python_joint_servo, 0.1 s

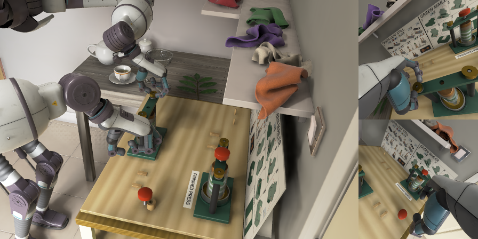R joints 104 70 -77 119 68 -60 32, 686 -276 230, 2 1 -100, 93 37 2, 29, tips 24 24 134, 25 92 135, 8 54 93. L joints 114 45 -95 131 48 -95 102, 621 104 190, 2 2 -100, -96 -29 -3, 5, tips 10 -40 134, 40 -74 135, 9 -56 87. Torso joints 454. Base. Camera 936 -907 841, -16 80 -58, 97 24 6
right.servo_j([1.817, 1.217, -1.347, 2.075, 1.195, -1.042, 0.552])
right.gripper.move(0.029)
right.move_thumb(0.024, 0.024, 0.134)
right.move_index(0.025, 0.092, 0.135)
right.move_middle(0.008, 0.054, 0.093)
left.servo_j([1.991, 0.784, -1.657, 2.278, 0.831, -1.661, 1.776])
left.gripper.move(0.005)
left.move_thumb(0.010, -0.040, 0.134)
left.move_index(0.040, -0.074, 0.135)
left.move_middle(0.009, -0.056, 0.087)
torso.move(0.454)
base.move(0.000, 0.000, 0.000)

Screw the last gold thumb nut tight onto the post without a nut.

right.servo_j([1.817, 1.216, -1.347, 2.074, 1.195, -1.043, 0.552])
left.servo_j([1.989, 0.785, -1.658, 2.275, 0.833, -1.658, 1.773])
left.gripper.move(0.006)
left.move_thumb(0.007, -0.039, 0.133)
left.move_index(0.042, -0.076, 0.134)
